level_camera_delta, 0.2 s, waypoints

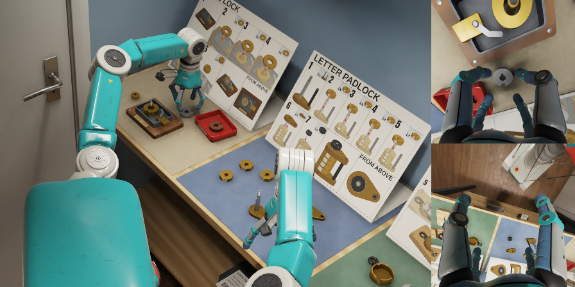R 217 1125 1022, 0 100 0, -21 0 98, 126, tips 0 -73 123, 72 0 123, 0 72 123, -72 0 123. L 8 1318 1741, -1 100 0, -88 -1 47, 56, tips 0 35 123, 34 0 123, 0 -35 123, -35 0 123. Base. Camera 2215, 5 65 76, 100 -7 0

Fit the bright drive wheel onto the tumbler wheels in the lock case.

R500500500 L500507499t500500501i500500500m500500500r500500500 B500500500
